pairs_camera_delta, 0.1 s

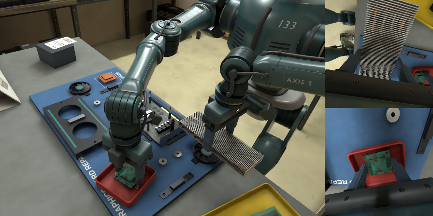R -83 162 606, -4 78 62, 83 37 -41, 55. L 142 77 614, -5 78 63, -76 38 -53, 75. Base. Camera 544, 5 -78 -63

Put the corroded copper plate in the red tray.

R: position x=+0 y=+2 z=+2 rotation rx=+0.0 ry=-0.3 rz=+0.4 grip=+15 | L: position x=+0 y=-1 z=-1 grip=-10
